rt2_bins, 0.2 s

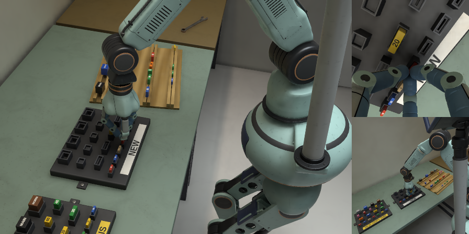R 402 222 69, 0 1 -100, -100 0 0, 3, tips 0 -11 146, 8 4 145, -7 4 145. Base. Camera 150 1034 864, 10 -75 -65, -98 -19 7

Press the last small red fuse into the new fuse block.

0 127 129 122 128 128 128 251 128 128 128 127 128 128 128 128 128 128 128 128
